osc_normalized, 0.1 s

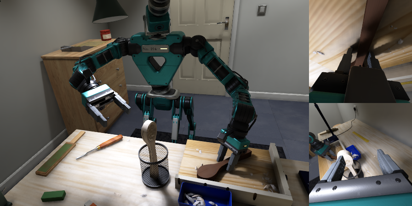R 678 47 288, 41 83 -37, 90 -44 0, 83. L 545 396 37, 18 -19 -96, 72 69 0, 42. Camera 1149 351 608, -83 -30 -47, -30 95 -8

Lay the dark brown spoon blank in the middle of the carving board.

[0.000, 0.000, 0.000, 0.000, 0.000, 0.000, -0.76, -0.019, 0.011, 0.067, 0.000, 0.000, 0.000, 0.11]
